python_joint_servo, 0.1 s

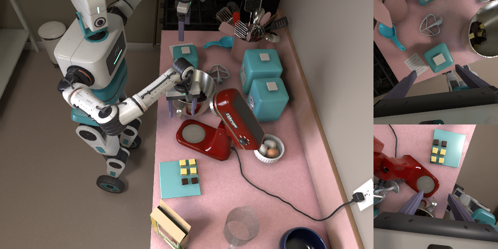R joints 111 36 -90 86 107 -103 122, 488 -186 217, 0 1 -100, -94 -34 0, 81. L joints 129 57 -98 104 117 -109 50, 390 288 269, 0 0 -100, 0 -100 0, 128. Torso joints 393. Base. Camera 634 -901 1186, -10 56 -82, 98 22 3
right.servo_j([1.935, 0.627, -1.567, 1.509, 1.862, -1.796, 2.136])
right.gripper.move(0.081)
left.servo_j([2.248, 1.000, -1.702, 1.815, 2.044, -1.902, 0.873])
left.gripper.move(0.128)
torso.move(0.393)
base.move(0.000, 0.000, 0.000)

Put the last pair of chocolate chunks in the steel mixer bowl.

right.servo_j([1.907, 0.733, -1.591, 1.522, 1.817, -1.788, 2.028])
left.servo_j([2.248, 0.999, -1.702, 1.814, 2.045, -1.903, 0.874])
